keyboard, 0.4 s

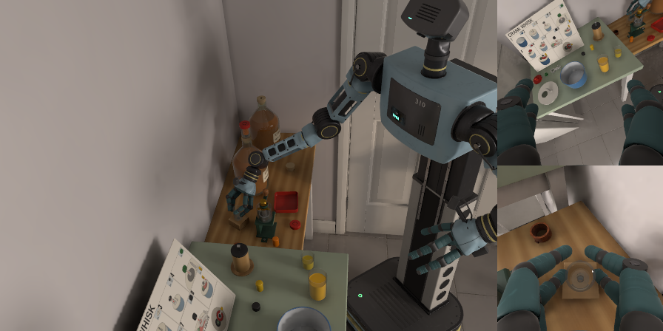R -190 1279 1262, -49 67 -55, -75 0 66, 14, tips 19 -17 130, 19 13 128, -19 24 132, -19 -24 132. L 317 859 675, -76 62 19, 49 35 80, 112, tips 19 66 131, 19 -66 131, -19 -66 131, -19 66 131. Base. Camera 1364, -7 64 77, 99 11 0

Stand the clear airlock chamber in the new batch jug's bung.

R> d1 r35 w1 z13 middle 0 -2 0 ring 0 3 0
